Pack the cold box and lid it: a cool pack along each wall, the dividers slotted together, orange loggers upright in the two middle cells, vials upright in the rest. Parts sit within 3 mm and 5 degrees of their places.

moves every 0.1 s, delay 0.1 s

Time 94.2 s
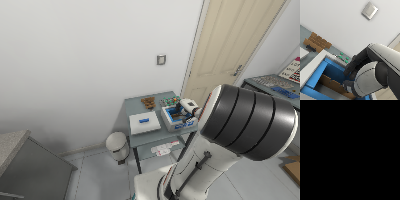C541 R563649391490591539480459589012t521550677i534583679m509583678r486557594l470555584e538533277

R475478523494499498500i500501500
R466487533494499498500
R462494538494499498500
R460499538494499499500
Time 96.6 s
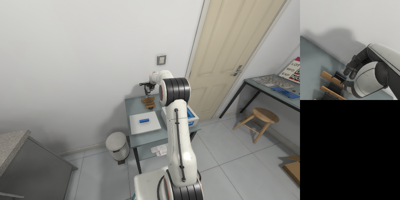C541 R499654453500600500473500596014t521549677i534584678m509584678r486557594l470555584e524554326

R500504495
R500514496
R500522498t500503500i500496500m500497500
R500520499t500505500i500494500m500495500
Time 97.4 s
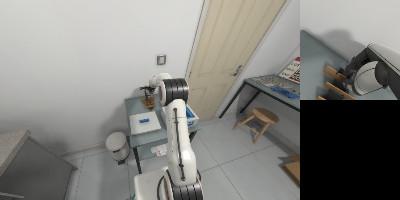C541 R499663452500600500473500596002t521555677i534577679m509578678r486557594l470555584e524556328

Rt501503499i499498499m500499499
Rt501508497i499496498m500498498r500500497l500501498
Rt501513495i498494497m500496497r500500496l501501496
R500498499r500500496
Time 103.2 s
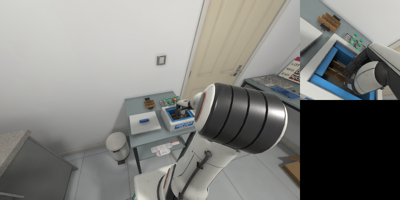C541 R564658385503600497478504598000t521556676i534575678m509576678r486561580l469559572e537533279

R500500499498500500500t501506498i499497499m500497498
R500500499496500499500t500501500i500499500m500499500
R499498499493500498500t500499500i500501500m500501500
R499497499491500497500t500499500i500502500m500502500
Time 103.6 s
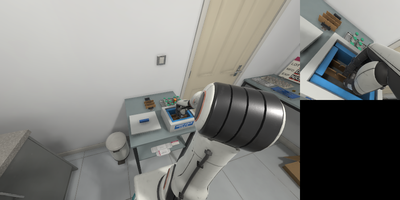C541 R564658384505599491478510597001t521555677i534576679m509577678r486561580l469559572e537533281

R500497500492500497500t500498500i500503500m500503500
R500496500494500498500t500498500i500503500m500503500
R500489499499500500500t500495500i500506500m500505500r500497504l501498503
R500484499503500501500t500497500r500496505l501496505
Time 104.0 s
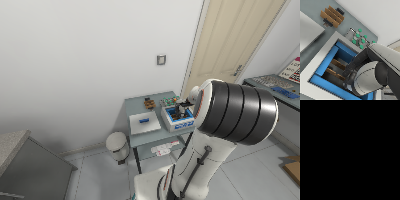C541 R564655384507598483479518596007t521552677i534580678m509581678r486561580l469559573e537534282

R500488499r500497509l500499506
R500496499i499501500r500500506l500499504
Rr500500504
Rr500500503l500500502
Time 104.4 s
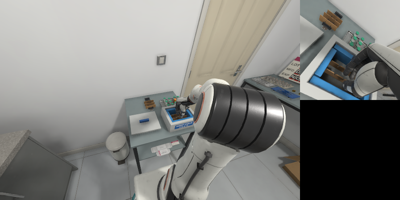C541 R564652384507599486479516596012t521550677i534583679m509584678r486558588l469557579e536533280

Rr500500503l501500502
Rr500500503l501500502
Rr500500503l501500502
R500494500l500500503
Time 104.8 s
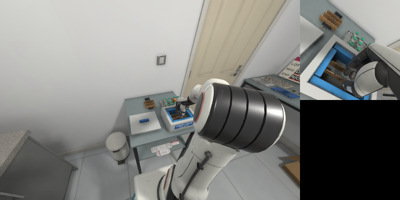C541 R564652384507599485479516596012t521550677i533583679m509584678r486558592l470556582e536533280

R500487499
R500481499
R499478499l501499501
R500480500
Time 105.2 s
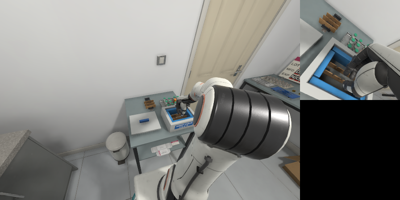C541 R564645384507599486479515596012t521550677i533583679m509584678r486558593l470556584e535533276

R500484500
R500491500
hold
hold
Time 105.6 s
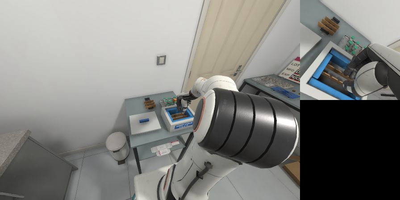C541 R564641384507599486479515596012t521550677i533583679m509584678r486558593l470555584e534533275

hold
hold
B499495500
B498485500
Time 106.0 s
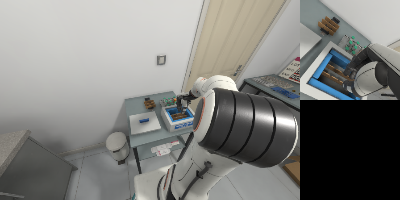C541 R564641384507599485479516596012t521550677i533583679m509584678r486558593l470555584e534533275

B496473500
B494461500
B492452500
B491445501
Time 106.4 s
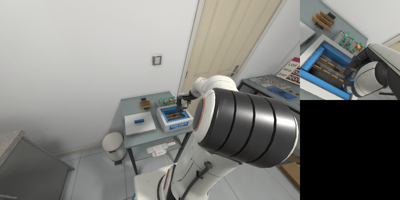C541 R565641384507599485479516596012t521550677i533583679m509584678r486558593l470555584e535533275

B491439501
B490437500
B490438500
B491439500
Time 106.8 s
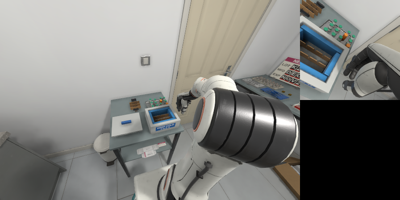C541 R564641384507599485479516596012t521550677i533583679m509584678r486558593l470555584e531533274

B492444500
B493452500
B494461501
B495472500
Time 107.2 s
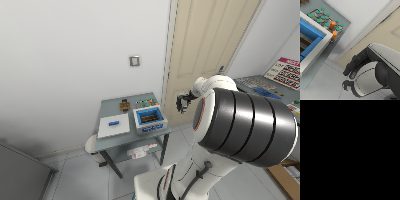C541 R564641384506599485479516596012t521550677i533583679m509584678r486558593l470555584e534533275

B497484500
hold
hold
hold
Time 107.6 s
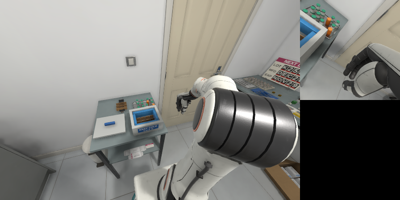C541 R564641384506599485479516596012t521550677i533583679m509584678r486558593l470555584e534533275

hold
hold
hold
hold
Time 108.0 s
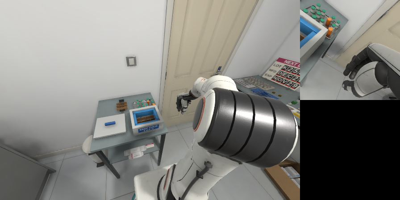C541 R564641384507599485479516596012t521550677i533583679m509584678r486558593l470555584e534533275

hold
hold
hold
R496490501
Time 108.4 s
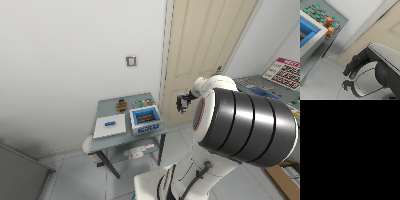C541 R564641384507599485479516596012t521550677i533583679m509584678r486558593l470555584e534533275

R489483504t500499500i500501500
R473488510501500500500
R458499515501500501500
R450504518501499501500
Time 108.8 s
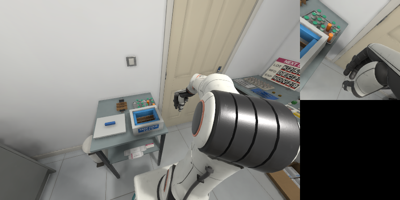C541 R553637388506599486479515597014t521549677i533584679m509584678r486558593l470555584e533533274

R450505519502499501500
R450505520
R450504519503500501500
R450505519503499502500
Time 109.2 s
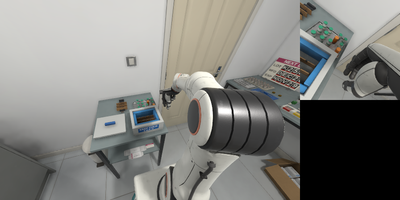C541 R535639396506599488478514597014t521549677i533584679m509584678r486558593l470555584e533533277

R450505519
R450505519502500502500
R450504519503500502500
R450504519
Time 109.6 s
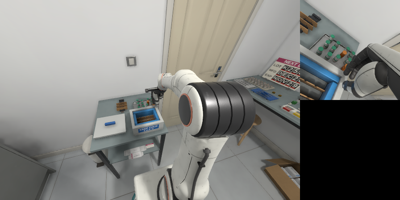C541 R513641405505599490477511597014t521549677i533584679m509584678r486558593l470555584e531534284

R450504519503499501500
R450505519503499502500
R450505519
R450505519502500502500
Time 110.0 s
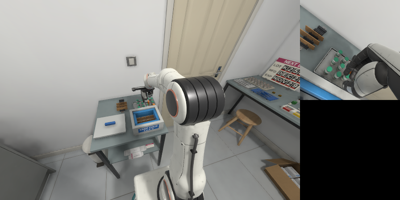C541 R491643414504600493476508597014t521549677i533584679m509584678r486558593l470555584e526536294

R450504519503500502500
R451504519
R451504519503499502500
R451504519
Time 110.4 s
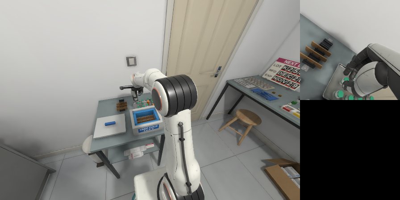C541 R466646424502600495475505597014t521549677i533584679m509584678r486558593l470555584e515543307

R450504519503500501500
R451505519503500502500
R452506519503499502500
R456509518
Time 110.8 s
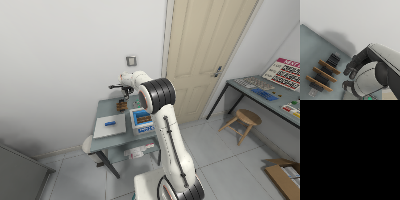C541 R447648431501600497475503597014t521549677i533584679m509584678r486558593l470555584e508549314

R461513516503500501500
R477518510
R491519504
R500512501501500502500
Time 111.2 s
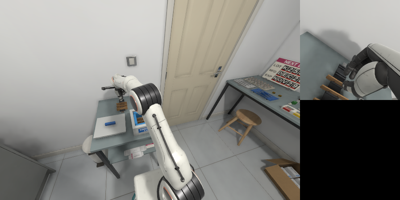C541 R433655437501600499474501597014t521549677i533584679m509584678r486558593l470555584e498560322

hold
hold
hold
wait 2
R502499500
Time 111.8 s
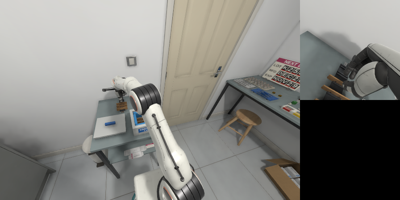C541 R433657437500600500474500597014t521549677i533584679m509584678r486558593l470555584e498560322

R502498500
R502498500
hold
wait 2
R501501498500499500500
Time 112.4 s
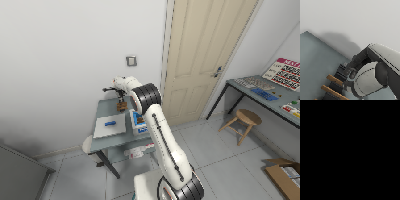C541 R433657437500600500474500597014t521549677i533584679m509584678r486558593l470555584e498560323

R500504497
R500513498
R501522499t500504500i500496500m500497500
R502520499t500506500i500493500m500495500
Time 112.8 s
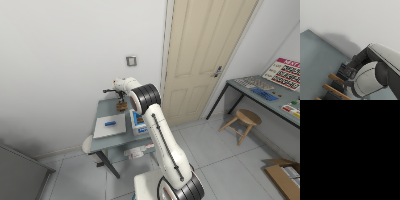C541 R433661437500600500473500596014t521549677i533584679m509584678r486558593l470555584e498561323

R501509499t500506500m500495500
Rt500506500i500493500m500494500
Rt500506500i500494500m500494500
Rt501503499i500497499m500499499
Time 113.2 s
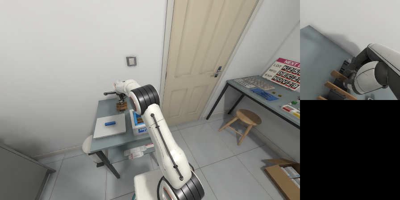C541 R433665437500600500473500596000t521555678i534576679m509577679r486558593l470555584e497562324

Rt501507497i499496498m499498498r500500498l500500498
Rt502513495i498495497m499497497r500500496l500500496
Rt501513495i498494497m499495497l501501496
Rt501513496i498493497m500494498r499500496l501501496
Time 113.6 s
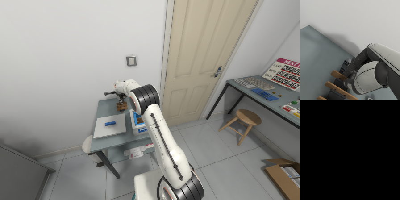C541 R433665437500600500474500596000t521557677i533576679m509577677r486557591l470555582e497562324

Rr499500496l501501496
R501496500r500500496
R501491500r500501496l500501497
R501485499500499500500r500501496l500501497
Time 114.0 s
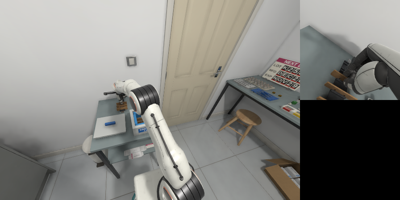C541 R433664437500600500473500596000t521557677i533576678m509576678r486557586l470557577e497562324

R502480499500498500500
R504472498500494500500r500501496l500501497
R507463495500488501500
R513464488500483501500
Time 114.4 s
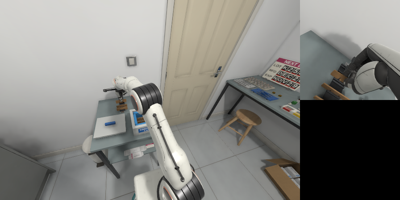C541 R434652436500600500464500593000t521557677i533576678m509576678r486559581l469558573e501557321

R521474481500481501500r499502498l500501499
R527483477500480501500
R531486473500480501500
R534488470499481501500
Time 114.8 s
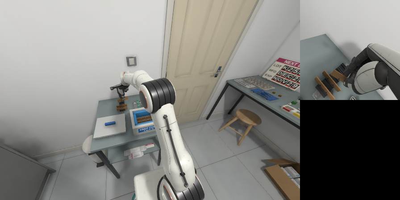C541 R444644427499600502439498579000t521557677i533576678m509576678r486560580l469559572e510548313

R537488468499480501500
R538488467499479501500
R539487466498479501500
R540487465498479501500
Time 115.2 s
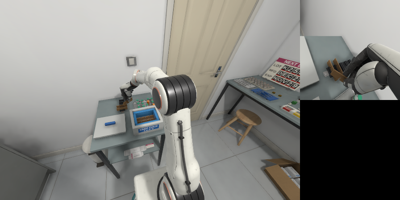C541 R459638413498600502418497557000t521557677i533576678m509576678r486560580l469559572e520541304

R540487464498478501500
R540487464498478500500
R540488464498478500500
R540488464498478500500
